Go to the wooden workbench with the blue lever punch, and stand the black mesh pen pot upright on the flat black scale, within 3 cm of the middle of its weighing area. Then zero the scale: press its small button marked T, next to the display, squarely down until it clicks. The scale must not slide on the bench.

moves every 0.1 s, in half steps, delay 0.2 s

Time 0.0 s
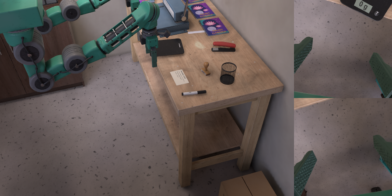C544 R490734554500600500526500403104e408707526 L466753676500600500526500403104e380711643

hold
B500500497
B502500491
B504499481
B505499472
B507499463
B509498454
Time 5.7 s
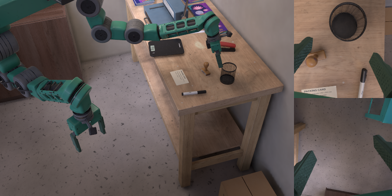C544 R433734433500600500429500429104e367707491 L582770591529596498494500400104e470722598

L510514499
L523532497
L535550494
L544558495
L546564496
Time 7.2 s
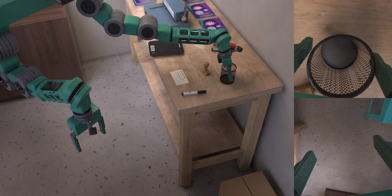C544 R433734433500600500429500429104e367707491 L599794590529596498494500400104e487716597

L500500500500500500460
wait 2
L500500500500500500460
L500500500500500500460
L500500500500500500460
L500500500500500500460
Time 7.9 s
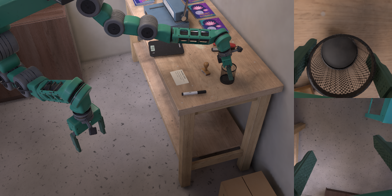C544 R433734433500600500429500429104e367707491 L599794590530596498494500400085e487716597

L500500500500500500490
L500496500500500500490
L500486500500500500490
L502470501
L502452501
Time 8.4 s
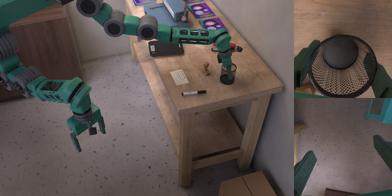C544 R433734433500600500429500429104e367707491 L599794590529596498494500400078e487716597

L500438500
L498428503
L494426506
L491430511
L485440515
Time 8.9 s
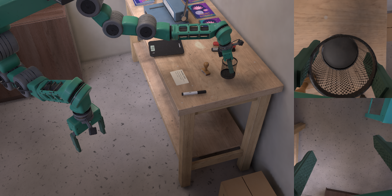C544 R433734433500600500429500429104e367707491 L599782590530595498494500400078e486715597

L482454520
L483464518
L489480512
hold
hold
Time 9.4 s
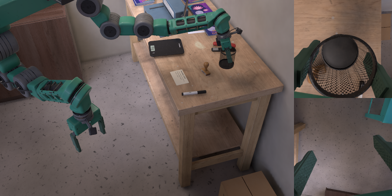C544 R433734433500600500429500429104e367707491 L595767594530595498494500400078e482715598

hold
L483498518
L465498538500498500500
L445502558e452530521
L434502569
